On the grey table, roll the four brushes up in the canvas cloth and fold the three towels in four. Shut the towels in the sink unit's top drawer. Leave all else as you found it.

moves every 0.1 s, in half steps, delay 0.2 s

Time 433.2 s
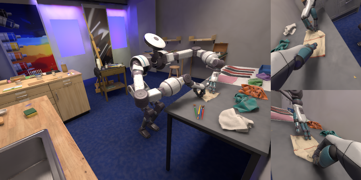C524 R646647512521596518595484473000t521553652i531565654m506561654e505617460 L699647553513597521547476585035t573372592i538323619m506310625e698568672

R498502500i498489496m500494498
R494502498
R488504497m501494497
R484504497
R480504497
R476504498
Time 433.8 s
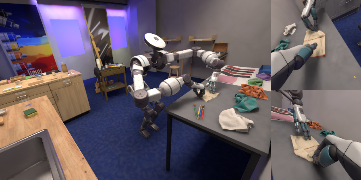C524 R644647512521596518595484473000t520554653i530565655m506561654e503616460 L699647553513597521547476585035t573372592i538323619m506310625e698568672

R474504500
R474502504
R475502506
R475502510e480492499
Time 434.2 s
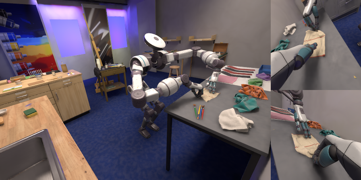C524 R640647512521596518595484473000t520554653i530565655m506561654e500616460 L699647553513597521547476585035t573372592i538323619m506310625e698568672

R477502512
R479502515t502503499i500497499m500502499
R481502513t501500500i501499500m500503500
R485502511t501499500i501500500
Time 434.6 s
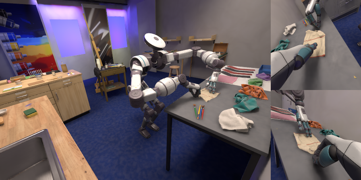C524 R635647514521596518595484473000t520554653i530565655m506561654e495615460 L699647553513597521547476585035t573372592i538323619m506310625e698568672

R489502509t501500499i500499499
R493502508i500498499
Rt501502499m500499499
hold
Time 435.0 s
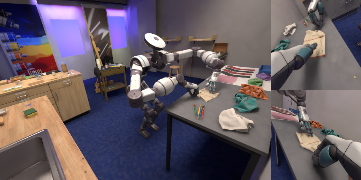C524 R632647516521596518595484473000t520552652i530566655m506565654e493616460 L699647553513597521547476585035t573372592i538323619m506310625e698568672

R500502500
Rm500499500
hold
R500494500
R500486500
R506472498502500496500t501503500
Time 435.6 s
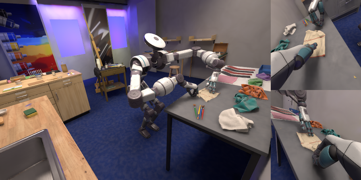C524 R632647517521596518595484473000t520552652i531566655m506564654e493616460 L699647553513597521547476585035t573372592i538323619m506310625e698568672

R512462499
R530464500504500496500
R552474504i499498499e552492496
R564494505t501502499e564498499
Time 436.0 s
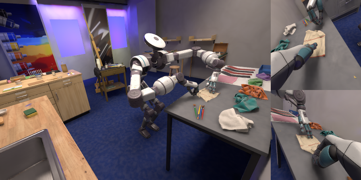C524 R633641517523596519595483473000t520552653i531566655m506564654e496614459 L699647553513597521547475585035t573372592i538323619m506310625e698568672

R562506504
R542524503
R518538501
R502540500
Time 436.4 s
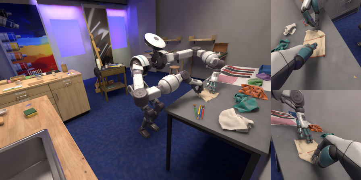C524 R646640518523595520595483473000t520552652i530566655m506564654e508615460 L699647553513597521547476585035t573372592i538323619m506309624e698568672

R498530500
R500516500t501507498i500495498m500494499
Rt502513496i500491497m500493498
Rt503516494i499489496m501492497
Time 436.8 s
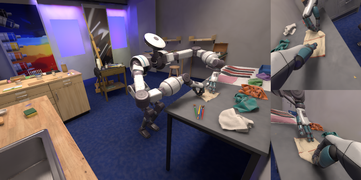C524 R646646518523595520595483473000t520552652i530566655m506564654e507619461 L699647553513597521547476585035t573372592i538323619m506310625e698568672

Rt503516495i499489496
Rm501494497
R498502500
R496502500
R492502499
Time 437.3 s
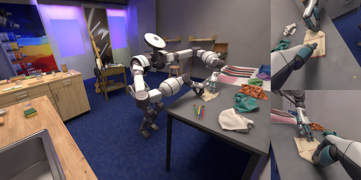C524 R646647518523595520595482473000t520554653i530565655m506562654e507619461 L699647553513597521547476585035t573372592i538323619m506310625e698568672

R488502499
R484502499
R482502501
R480502501
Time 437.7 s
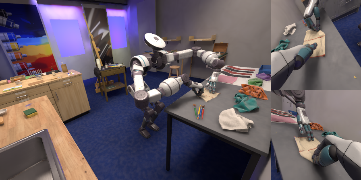C524 R645647518523595520595482473000t520554653i531565655m506562654e505619461 L699647553513597521547476585035t573372592i538323619m506310624e698568672

R478502500
R478502500e478492496
R478502500
R480502501
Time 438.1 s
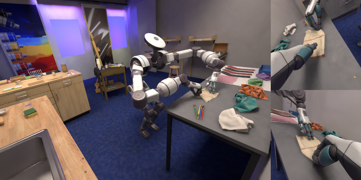C524 R640647518524595520595482473000t520554653i531565655m506562655e500618461 L699647553513597521547476585035t573372592i538323619m506310624e698568672

R482504501
R486504499
R490504499
hold
